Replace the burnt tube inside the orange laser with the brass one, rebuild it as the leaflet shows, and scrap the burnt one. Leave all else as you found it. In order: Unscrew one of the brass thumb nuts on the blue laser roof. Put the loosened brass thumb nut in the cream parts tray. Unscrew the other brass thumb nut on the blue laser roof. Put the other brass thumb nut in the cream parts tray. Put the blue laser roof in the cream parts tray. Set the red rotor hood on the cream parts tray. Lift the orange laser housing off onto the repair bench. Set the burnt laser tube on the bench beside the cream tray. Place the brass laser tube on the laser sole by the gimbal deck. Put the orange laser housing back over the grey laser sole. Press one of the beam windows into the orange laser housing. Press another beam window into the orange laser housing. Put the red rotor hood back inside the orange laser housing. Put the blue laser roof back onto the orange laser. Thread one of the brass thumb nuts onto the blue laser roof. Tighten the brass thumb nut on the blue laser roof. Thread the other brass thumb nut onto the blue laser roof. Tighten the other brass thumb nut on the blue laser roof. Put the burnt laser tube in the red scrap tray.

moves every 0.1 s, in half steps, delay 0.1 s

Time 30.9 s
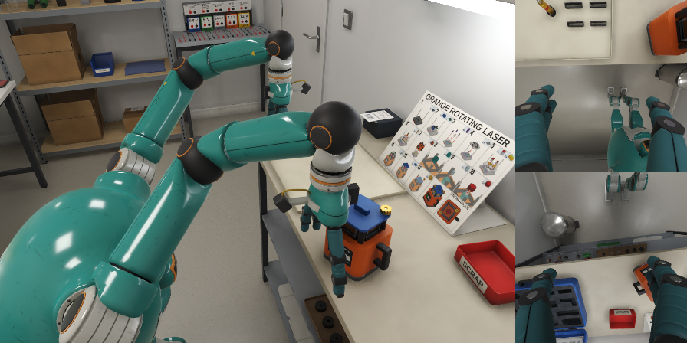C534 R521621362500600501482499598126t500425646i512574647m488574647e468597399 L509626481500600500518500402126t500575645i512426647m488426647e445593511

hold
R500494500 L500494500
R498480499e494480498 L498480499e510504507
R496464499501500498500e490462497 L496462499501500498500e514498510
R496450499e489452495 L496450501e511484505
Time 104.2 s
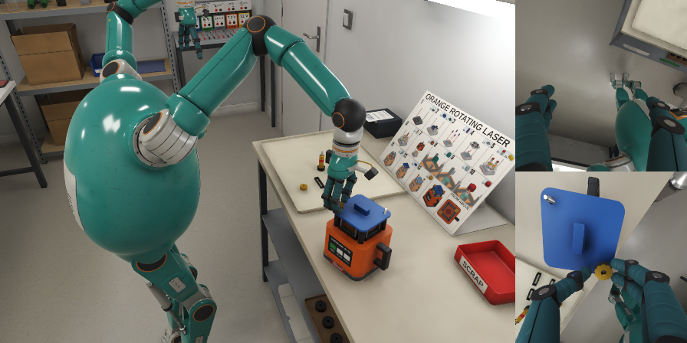C534 R543650432500600500426500432027t500477645i512522646m488522647e497561481 L435599591500600500551500414126t500575645i512426647m488426647e370571613

R501500498502612501500
R501500498500612500500
R499500498500612500500
R499500498500612500500
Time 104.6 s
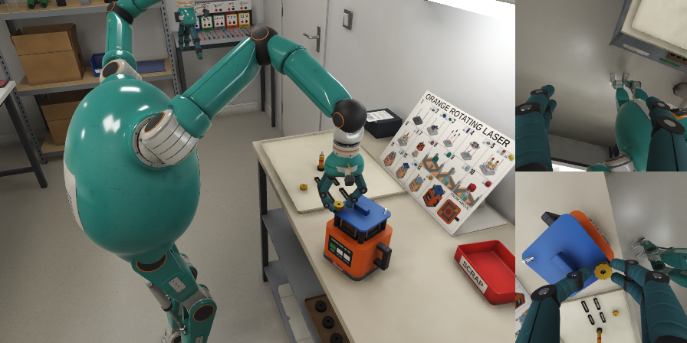C534 R543650431500600500400500509027t500477645i512522646m488522647e499569486 L435599591500600500551500414126t500575645i512426647m488426647e370571613

R499500498500612500500e507528512
R501502498500612500500
R498502499500614500500
R498500499500612500500
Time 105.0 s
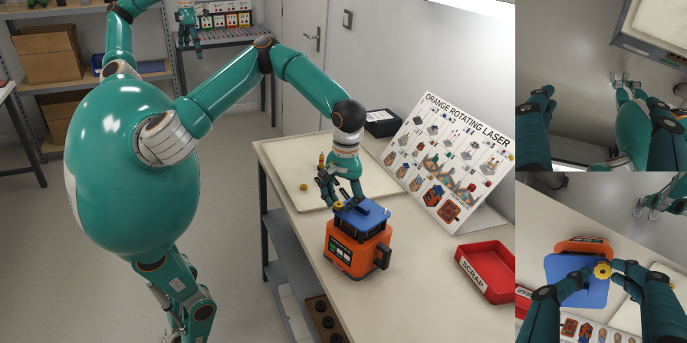C534 R543650431500600500440500580027t500477645i512522646m488522647e500575490 L435599591500600500551500414126t500575645i512426647m488426647e370571613

R498500499500612500500e504522507
R498500499502612501500
R498500499500612500500
R498502499500612500500
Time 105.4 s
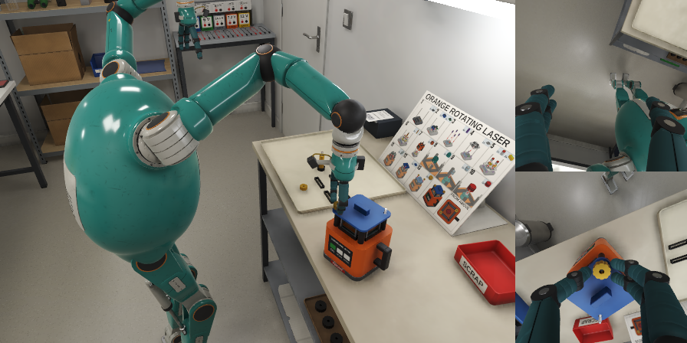C534 R543650431500600500518499598027t500477645i512522646m488522647e502581492 L435599591500600500551500414126t500575645i512426647m488426647e370571613

R499500502500614500500e503520505
R498500501500614500500
R498500499500612500500
R499502502500612500500
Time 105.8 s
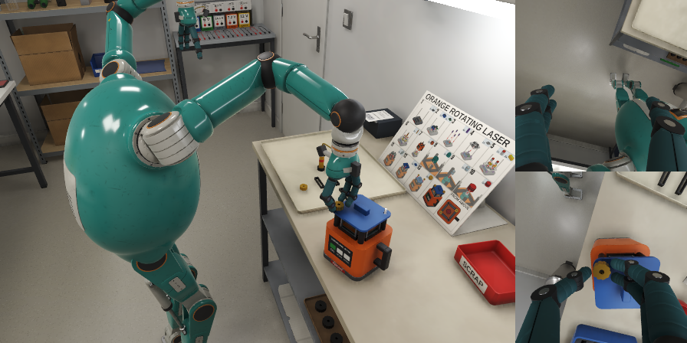C534 R542650431500600500585500552027t500477645i512522646m488522647e502587493 L435599591500600500551500414126t500575645i512426647m488426647e370571613

R501498502500612500500t500504500i500496500m500495500e503516503
R499500502500612500500m500494500
R500500500501604498500t500504500i500496500
R500500500500566500500i500499500m500499499
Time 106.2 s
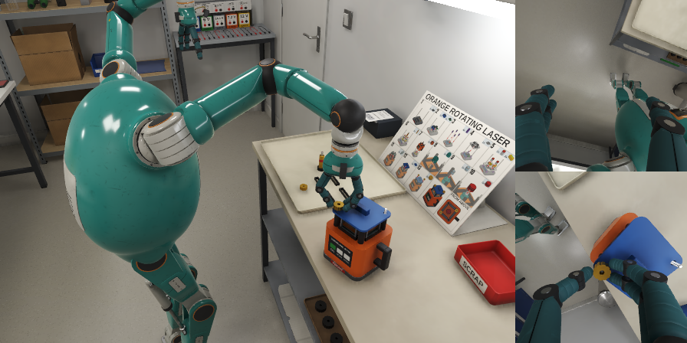C534 R542650432500600500596500473021t500480645i512519646m488518647e503591494 L435599591500600500551500414126t500575645i512426647m488426647e370571613

R500500500500518500500t500504499i500498500m500497499
R500500500500458500500t500508497i500495498m500494497e498486499
R500500500500412500500t500511496i500493497m500491497
R501500498500392500500t500510496
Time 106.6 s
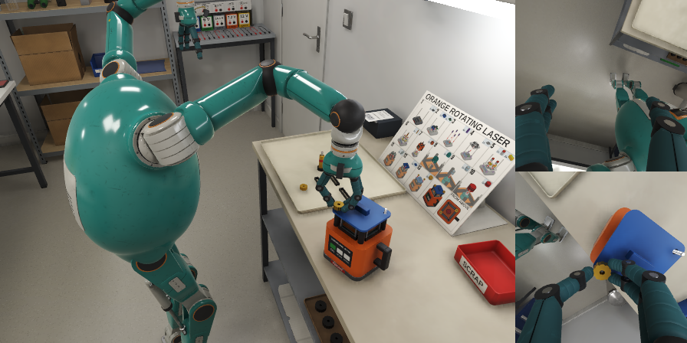C534 R542650431500600500597500476018t500482645i512517646m488517646e503592494 L435599591500600500551500414126t500575645i512426647m488426647e370571613

R501498498500388500500t500510497i500494499m500492498
R501498498500386500500i500494499e495474494
R502500499500386500500
R502500499500388500500i500494498
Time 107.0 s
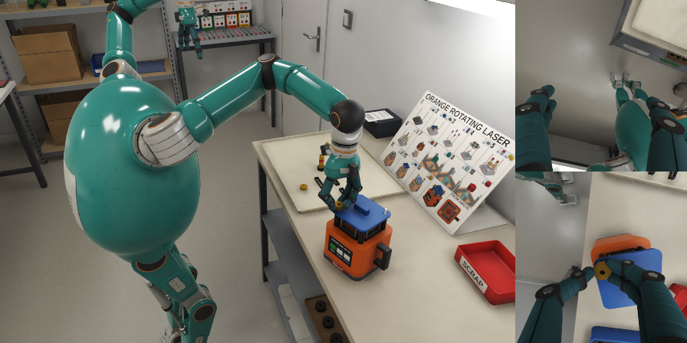C534 R542650431500600500583499555016t500483645i512516646m488516646e503588494 L435599591500600500551500414126t500575645i512426647m488426647e370571613

R502500499500388500500
R502500499500388500500e496472493
R502500501500388500500
R504500501500386500500
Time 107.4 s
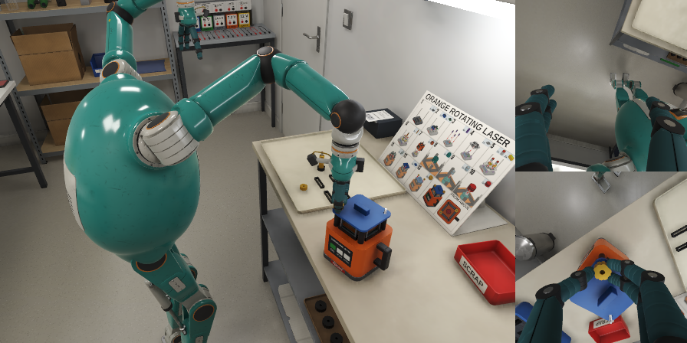C534 R543650431500600501516499599016t500483645i512516646m488516646e502583492 L435599591500600500551500414126t500575645i512426647m488426647e370571613

R504500501500386500500
R504500501500388500500e493470490
R502500501500388500500
R501500502500388500500
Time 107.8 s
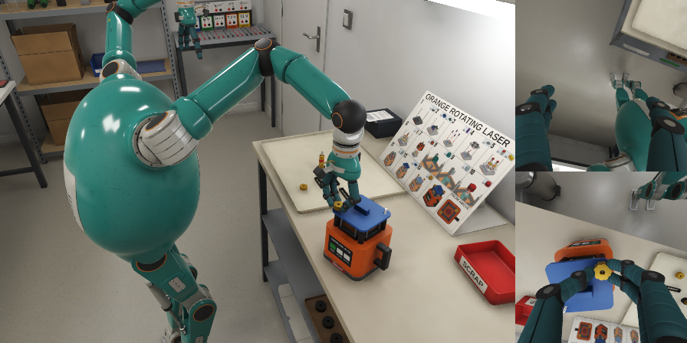C534 R543650431500600501437500578016t500483645i512516646m488516647e501577490 L435599591500600500551500414126t500575645i512426647m488426647e370571613

R503500503498388499500
R503500503500386500500e492464485
R501500502500386500500
R501500502501388498500
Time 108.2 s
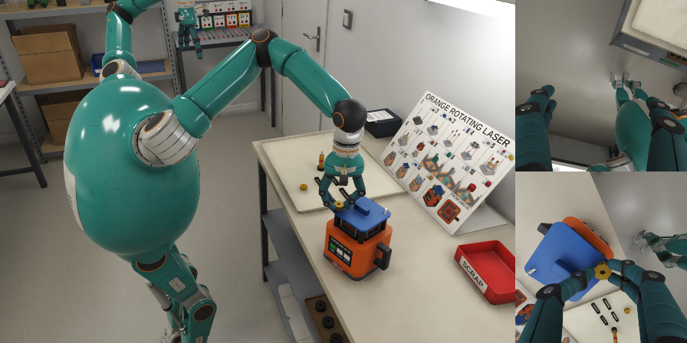C534 R543650431500600500400500505016t500483645i512517646m488516647e499570487 L435599591500600500551500414126t500575645i512426647m488426647e370571613

R501500502501388498500
R501500502500388500500
R499500502500388500500
R499500502500388500500
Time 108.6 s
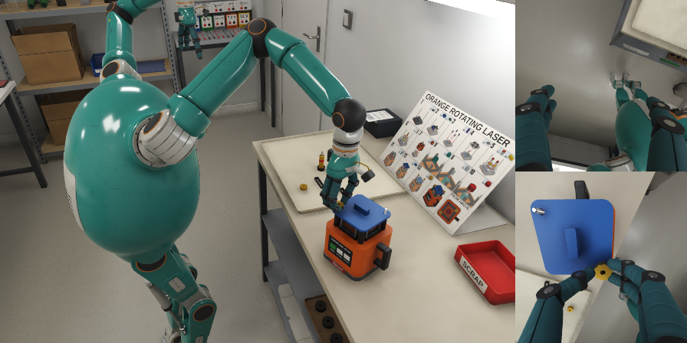C534 R543650432500600500429500430016t500483645i512517646m488517647e498563483 L435599591500600500551500414126t500575645i512426647m488426647e370571613

R500500500500386500500
R500500500500386500500
R502500501501396498500t500506497i500495498m500493498
R502500501501434498500t500502499i500498499m500498499
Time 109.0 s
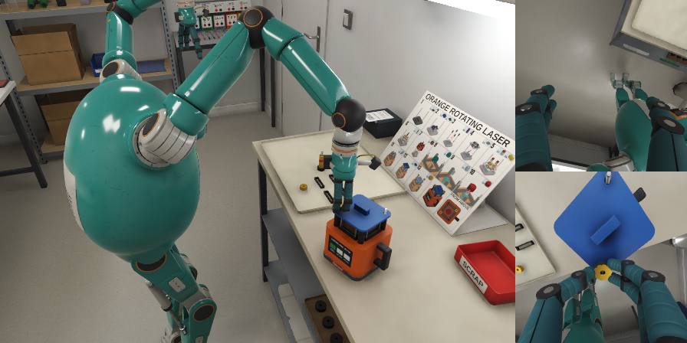C534 R543650432500600500504500400016t500483645i512517646m488517647e495555476 L435599591500600500551500414126t500575645i512426647m488426647e370571613

Rt500499500i500501500m500501500
Rt500498500i500503500m500502500
Rt500497500i500504500m500503500
Rt500497500i500504500m500503500
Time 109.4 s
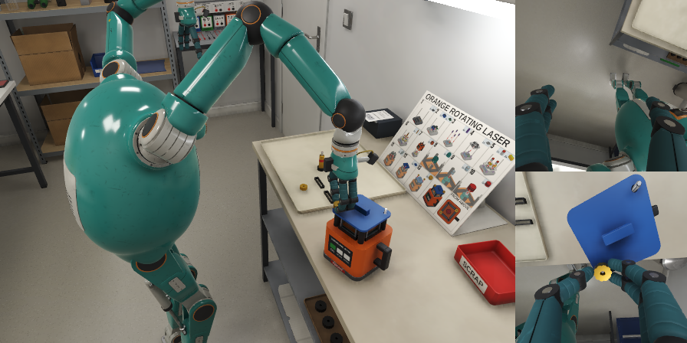C534 R543650432500600501523500403020t500481645i512518646m488519647e494552472 L435599591500600500551500414126t500575645i512426647m488426647e370571613

R500500500500500500500i500502500m500503500
hold
Rt500499500i500501500
Rt500499500
hold
Rt500499500
hold
R500500500500508500500
